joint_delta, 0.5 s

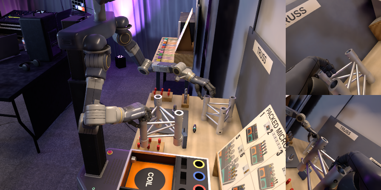R joints 89 39 -25 92 98 -113 -58, 339 -419 294, 35 37 -86, 61 61 51, 30, tips 15 22 124, 24 68 125, 5 65 125, -10 43 56, -22 42 51. L joints 37 36 -66 86 24 -34 9, 627 62 169, 45 -22 -87, -78 38 -50, 55, tips 15 -12 124, 23 -83 125, 6 -82 125, -10 -40 66, -21 -39 60. Torso joints 608. Base. Camera 500 -1184 861, -18 85 -49, 98 20 -2

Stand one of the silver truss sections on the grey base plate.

R501499503498507501500485t501530490i499488497m501489495r500500500l500500500 L505474488462497551478484t500493500i500510500m501510500l500500500 B500500500
